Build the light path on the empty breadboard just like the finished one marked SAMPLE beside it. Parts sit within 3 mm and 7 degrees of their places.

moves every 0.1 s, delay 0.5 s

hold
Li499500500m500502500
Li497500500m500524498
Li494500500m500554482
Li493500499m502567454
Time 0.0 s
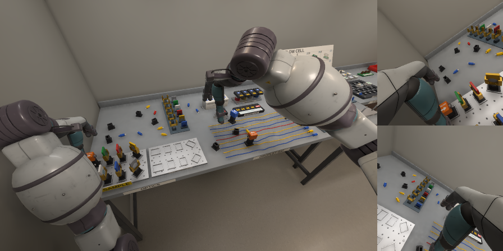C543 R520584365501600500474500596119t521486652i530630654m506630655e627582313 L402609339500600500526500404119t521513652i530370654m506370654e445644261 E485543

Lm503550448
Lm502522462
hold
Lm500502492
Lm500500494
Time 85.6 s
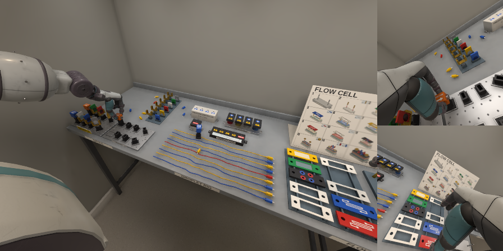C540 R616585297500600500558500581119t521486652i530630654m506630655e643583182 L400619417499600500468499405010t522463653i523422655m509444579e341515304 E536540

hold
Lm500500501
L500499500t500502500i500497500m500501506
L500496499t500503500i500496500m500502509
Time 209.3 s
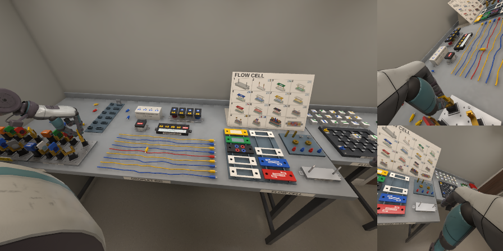C540 R616585297500600499558500581119t521486652i530630654m506630655e643583181 L370615378504600508436509424000t522454653i525434655m509444578e329572245 E536540

hold
Li500499500
Lt501501500i500499500
Lt501503500i500497500
Lt501504500i500496500
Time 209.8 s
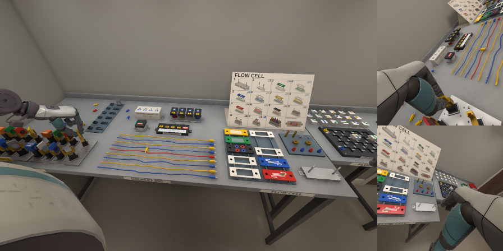C540 R616585297500600499558500581119t521486652i530630654m506630655e643583181 L370615378504600508436509424000t521455653i525433655m509444578e329572245 E536540

Lt500503500i500497500
Lt499501500i499496500m500501506
L500499500m500502509
L500493500t500502500i499496499m500501506
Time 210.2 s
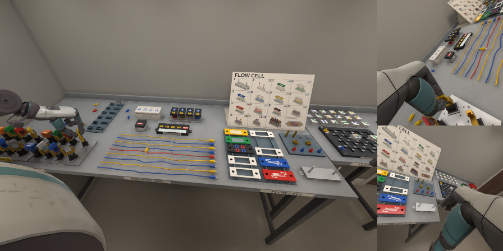C540 R616585297500600499558500581119t521486652i530630654m506630655e643583181 L370616378504600508436508424000t522457653i525431656m509444578e329572245 E536540

L500487501t500501500i500498499m500503505
L501483508500498500500t500502500i500497500m500501505
L502482517500496500500
L503486532500493500500
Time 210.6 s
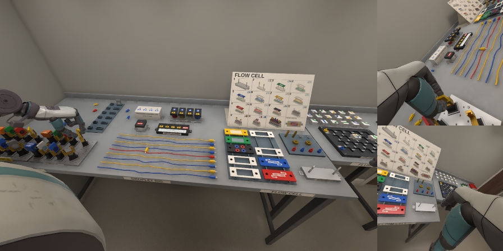C540 R616585297500600499558500581119t521486652i530630654m506630655e643583181 L370616378504600508436508424003t522460653i524427655m509445581e329572245 E536540

L504493545499489500500m500499502
L506497553500487500500e500484545
L506498555500487500500m500499502e502483546
L506498555501487500500e504484545
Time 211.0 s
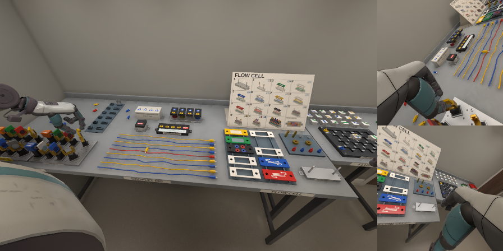C540 R616585297500600499558500581119t521486652i530630654m506630655e643583181 L370610380504600508437509423005t521461653i524424655m509448589e329571247 E536540

L505499555501487500500
L505500554501487501500
L506499555501487501500
L506501555501486501500
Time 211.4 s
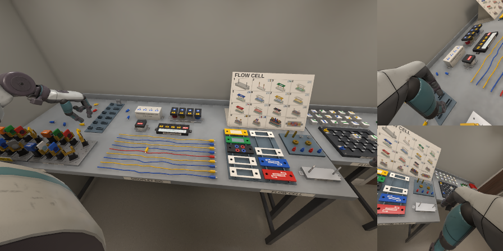C540 R616585297500600499558500581119t521486652i530630654m506630655e643583181 L371607396503600507448508415006t521462653i524423655m509447591e329566262 E536540

L505502555502486500500e516479547
L505503555502487500500
L505505554501487501500
L505508554501487501500
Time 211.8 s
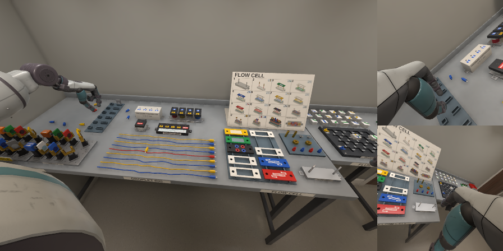C540 R616584297500600499558500581119t521486652i530630654m506630655e643582181 L374606422502600507467508406006t521462653i524423655m509446593e331560282 E536540

L505511553501487501500
L504518547501488501500
L504522539502490501500
L502522523502494501500
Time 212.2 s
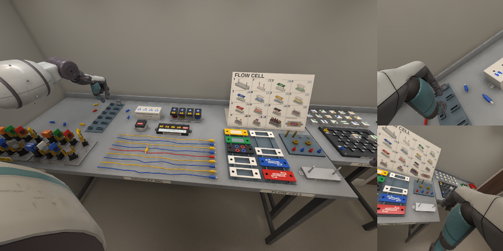C540 R616585297500600499558500581119t521486652i530630654m506630655e643583181 L377607445502600508485508401006t521462653i524423655m509446593e339552302 E536540

L500517509
L498510501
hold
hold
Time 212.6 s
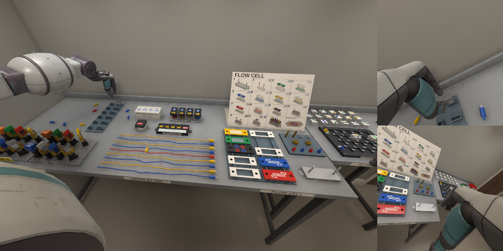C540 R616585297500600499558500581119t521486652i530630654m506630655e643582181 L379613466500600508503508400006t521462653i524423655m509446593e351544323 E536540

hold
L500505501
L500510501
L500514500
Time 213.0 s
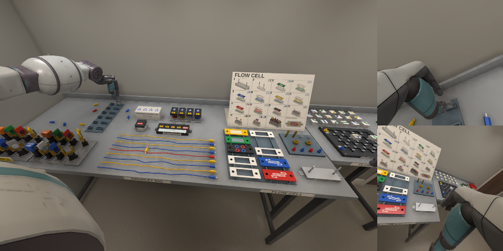C540 R616585297500600499558500581119t521486652i530630654m506630655e643583181 L379619470499600509506509401006t521462653i524423655m509446593e357542329 E536540

L500516500500501500500t500499500i500503500
L500514500t500496500i500506500
L500509500
L500504500t500496500i501506500
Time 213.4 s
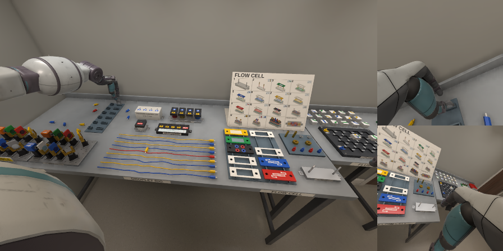C540 R616585297500600499558500581119t521486652i530630654m506630655e643583181 L379621470499600509506509401006t521462653i524423655m509446593e357542329 E536540

Lt500496500i501506500
Lt500496500i501506500
Lt500496500
L500499500t500499500i500504499
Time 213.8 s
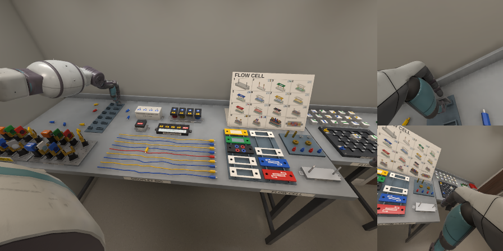C540 R616585297500600499558500581119t521486652i530630654m506630655e643583181 L379626470499600509505509401003t521460653i524427655m509446593e358542331 E536540

L500494500t500496498i501507497m500500499
L500486499t501492497i502510496m500501496
L499475497500499500500t501490497
L499465492500498500500m500500496
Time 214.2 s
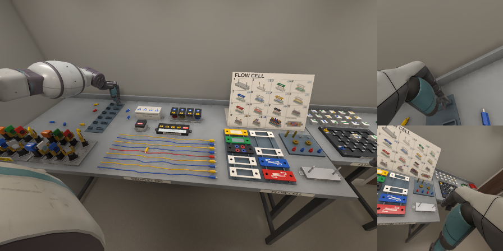C540 R616585297500600499558500581119t521486652i530630654m506630655e643583181 L379627470499600509505509401000t522456653i525432656m509446593e359542331 E536540

L499460481500496500500m500500496
L497461468499494500500i501509497m500500496
L496468457499492500500m500500496
L495475451500490500500
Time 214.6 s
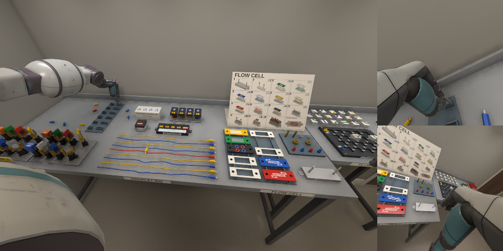C540 R616585297500600499558500581119t521486652i530630654m506630655e643583181 L379623470499600509505509401000t521456653i525434655m509447590e358542330 E536540

L495483447500489500500m500500496
L495488446499489500500e479519459
L495492445498489500500
L495495444498489500500m500499498
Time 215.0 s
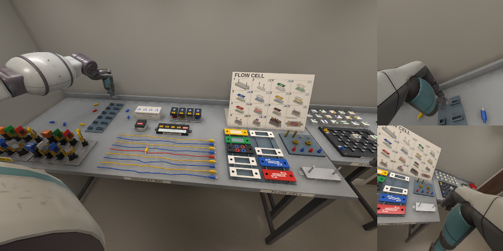C540 R616585297500600499558500581119t521486652i530630654m506630655e643583181 L378607460499600509512509401000t521455653i525434655m509447585e350545321 E536540

L495497443499489500500
L495499443499489500500e488515460
L495500444498489500500m500498499e490512462
L495501444498489500500e492513462
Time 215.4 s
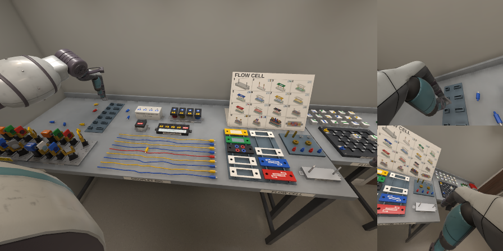C540 R616585297500600499558500581119t521486652i530630654m506630655e643582181 L376599438497599510528510405000t521455653i525434655m509447581e339555303 E536540

L495502444498488500500e493512462
L495503443498488500500e494511461
L495503444499489500500e496511460
L495505444499489500500e497509459
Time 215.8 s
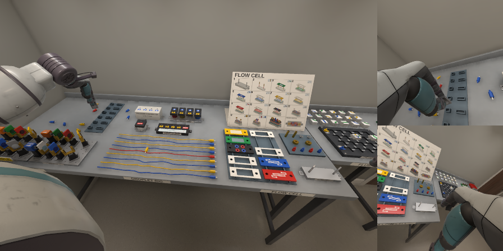C540 R616585297500600499558500581119t521486652i530630654m506630655e643583181 L373598414496599510543511410000t521455653i525434655m509446580e333563285 E536540

L495506444498489500500e498509458
L495509444498489499500e501508459
L495513448498489499500
L496517455498491500500
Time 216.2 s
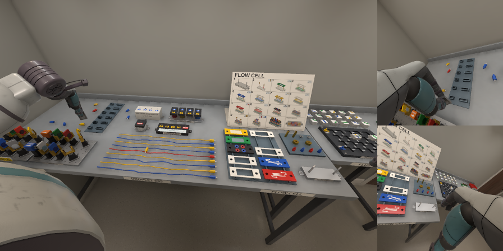C540 R616585297500600499558500581119t521486652i530630654m506630655e643582181 L371598390494599509558510419000t521455653i525434655m509444579e330568268 E536540

L498518471498494500500
L499516486499497500500
L500510496
hold
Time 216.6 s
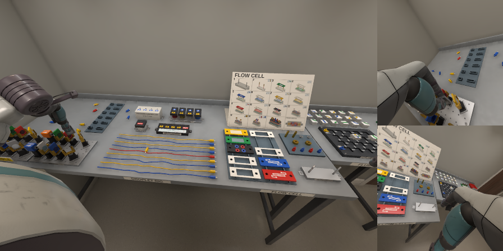C540 R616585297500600499558500581119t521486652i530630654m506630655e643583181 L368601367494599508570510429000t521455653i525434655m509444579e330573250 E536540

L500501500499500500500
L500500500
hold
L499501501499500500500
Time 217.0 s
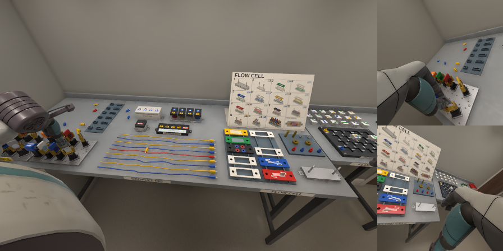C540 R616585297500600500558500581119t521486652i530630654m506630655e643583181 L367608357493600507575510435000t521455653i525434655m509444579e331577238 E536540

L499503501498500499500
L499504501
L500505500
L500505500e499498498
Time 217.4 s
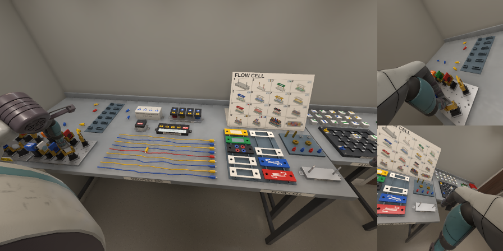C540 R616585297500600499558500581119t521486652i530630654m506630655e643583181 L367608356493600506575509435000t521455653i525434655m509444579e331577238 E536540

L500505500
Lt502491497
hold
hold
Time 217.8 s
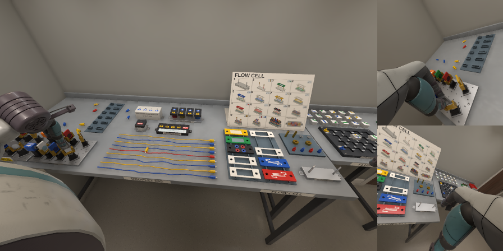C540 R616585297500600499558500581119t521486652i530630654m506630655e643583181 L367609357494600504575507435000t521455653i525434655m509444579e331577238 E536540

L500504500
L501507500
L500509500
L500510500
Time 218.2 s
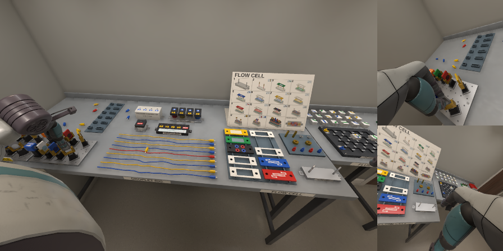C540 R616585297500600499558500581119t521486652i530630654m506630655e643583181 L367611357494600504575507435000t521455653i525434655m509444579e331576238 E536540

L500509499
L500505499
L500503500
hold
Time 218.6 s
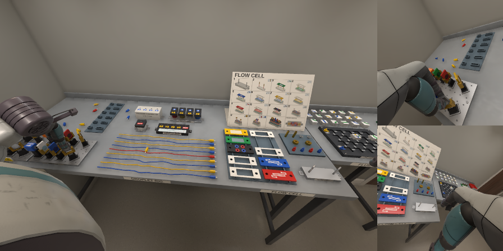C540 R616585297500600499558500581119t521486652i530630654m506630655e643583181 L367613357494600504575507435000t522455653i525434655m509444579e331577238 E536540

hold
hold
Lt501496499i500505499
Lt500500501i500501500
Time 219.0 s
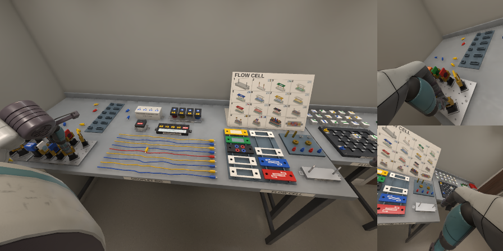C540 R616585297500600499558500581119t521486652i530630654m506630655e643583181 L367615357494600505575508435000t522455652i525434655m509444579e331577237 E536540

Lt500501500i500499500
hold
Lt500501499i500499499
Li500499500
Lt501502500i500497500
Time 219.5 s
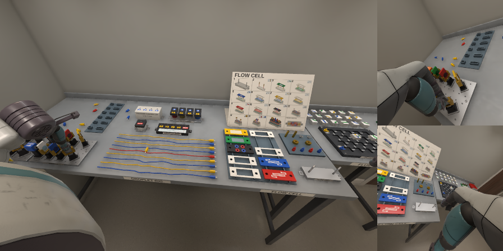C540 R616585297500600499558500581119t521486652i530630654m506630655e643583181 L367615357494600505575508435000t522455652i525433655m509444579e331578237 E536540

Lt501502500
L500497500t500504500i499495499m500501503
L500492500t500504501i499494500m500501507
L500482500m500502509e498495503
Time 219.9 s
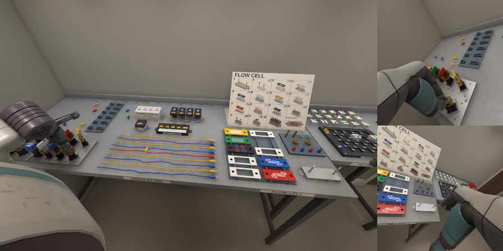C540 R616585297500600499558500581119t521486652i530630654m506630655e643583181 L367616357494600504575507435000t521456653i525432655m509444579e331578237 E536540

L500470500t500506500i499493500m500500504e497492506
L499461500t500508500i499492500m500500503e497491510
L498455501t500511500i499490500m500500503e497494512
L496454501t500512500i499489500m500500503e497493513
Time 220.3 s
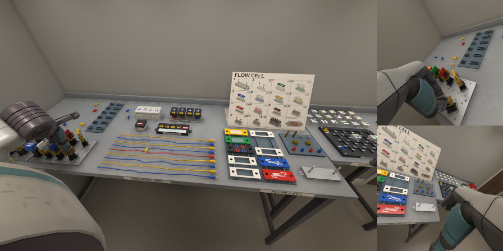C540 R616585297500600499558500581119t521486652i530630654m506630655e643582181 L367615357494600504575507435002t522459652i525429655m509444579e331578237 E536540

L493455501499500499500t500512500i499489500m500500503
L488465501498500498500t500512500i499489500m499500503
L481478503497500497500t500511500i499489500
L479492503497500497500t500511500i499489500m500500502
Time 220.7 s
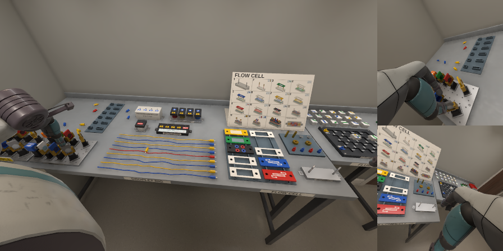C540 R616585297500600499558500581119t521486652i530630654m506630655e643583181 L367604357494600505575508435011t521465653i523421655m509445587e330575239 E536540

L483501502498500497500t500511500i500488500m500500501
L490504501t500512500i500489500
Lt500510500i500490500
Lt500506500
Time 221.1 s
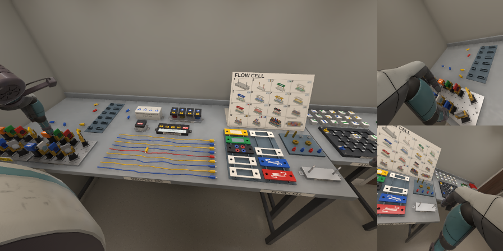C540 R616585297500600499558500581119t521486652i530630654m506630655e643583181 L364586357496600504575506434032t521479653i522407655m509446591e330573244 E536540

Lt500502500
Lt500499500
hold
hold
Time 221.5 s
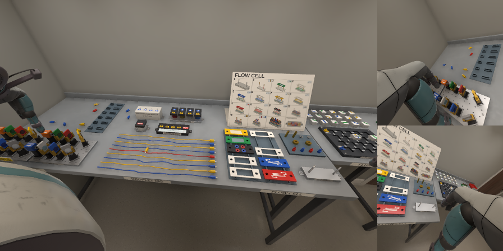C540 R616585297500600499558500581119t521486652i530630654m506630655e643583181 L357585358500600500575500434053t521493653i522393655m508446593e330574243 E536540

hold
L500500500
hold
hold
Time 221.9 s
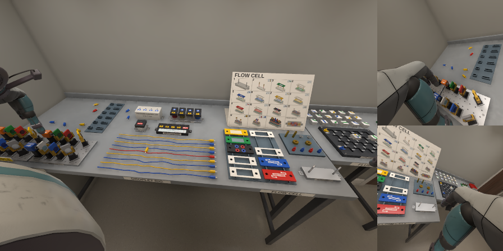C540 R616585297500600499558500581119t521486652i530630654m506630655e643583181 L357585358500600500575501434061t521498653i521387655m508446593e330574243 E536540

hold
hold
hold
hold
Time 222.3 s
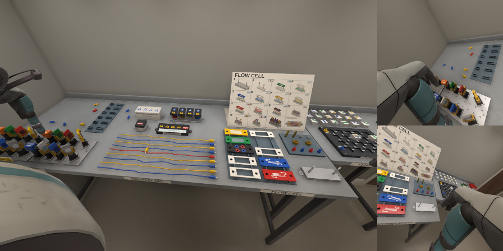C540 R616585297500600499558500581119t521486652i530630654m506630655e643583181 L357585358500600501575501434061t521497653i521387655m508446593e330574243 E536540

hold
hold
hold
hold
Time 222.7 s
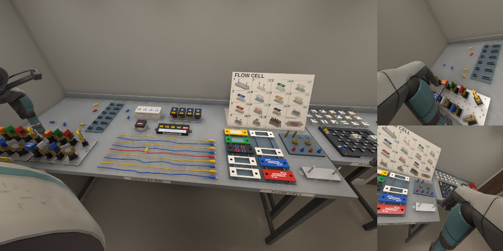C540 R616585297500600499558500581119t521486652i530630654m506630655e643583181 L357585358500600501575501434061t521497653i521387655m508446593e330574243 E536540

done
